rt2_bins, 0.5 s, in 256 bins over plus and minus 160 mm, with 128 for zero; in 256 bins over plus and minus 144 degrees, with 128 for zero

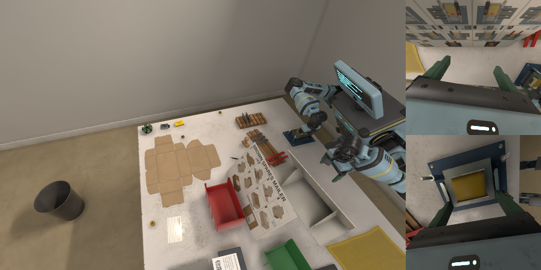R 388 -46 58, 0 -16 -99, -100 -9 1, 99. L 504 320 221, 0 -1 -100, 0 -100 1, 100. Base. Camera 1188 733 1107, -7 -65 -75, -99 15 -3

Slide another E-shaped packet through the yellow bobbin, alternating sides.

0 128 129 133 128 128 128 22 128 128 128 128 128 128 24 128 128 128
